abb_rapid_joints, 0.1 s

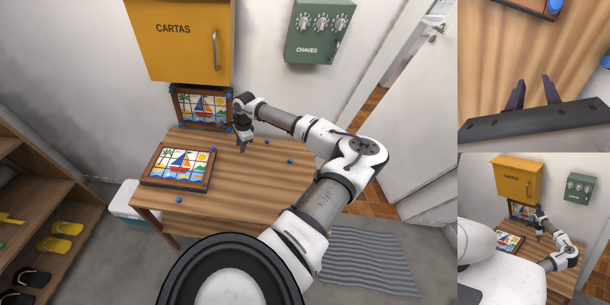R joints 53 93 -97 98 -89 82 -67, 767 -42 76, 1 1 -100, 93 37 1, 34. Torso joints 651. Base. Camera 248 1 639, 65 1 -76, 2 -100 0
MoveAbsJ [53.3,92.6,-96.9,97.8,-88.6,82.0,-67.4], vmax, fine, tool0;
g_MoveTo 33.7;
Set_torso [650.5];
Set_base [0.0,0.0,0.0];

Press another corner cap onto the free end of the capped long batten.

MoveAbsJ [54.3,92.0,-96.9,88.7,-87.7,82.3,-93.1], vmax, fine, tool0;
Set_base [-0.1,0.0,0.0];
